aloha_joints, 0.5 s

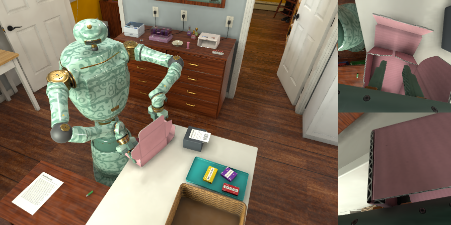R joints 84 34 -117 113 45 -81 127, 492 -138 27, 62 1 -79, -3 100 -1, 9. L joints 93 24 -97 98 115 -98 17, 466 76 129, 0 -1 -100, 100 5 0, 33. Torso joints 326. Base. Camera 1188 -603 1088, -52 55 -66, 73 68 -1
[1.625, 0.428, -1.691, 1.718, 2.000, -1.708, 0.300, 0.30, 1.458, 0.588, -2.037, 1.970, 0.785, -1.409, 2.214, 0.09, 0.326, 0.000, 0.000, 0.000]

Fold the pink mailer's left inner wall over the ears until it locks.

[1.644, 0.580, -1.718, 1.880, 1.873, -1.575, 0.731, 0.27, 1.451, 0.582, -2.039, 1.962, 0.775, -1.418, 2.224, 0.07, 0.326, 0.000, 0.000, 0.000]
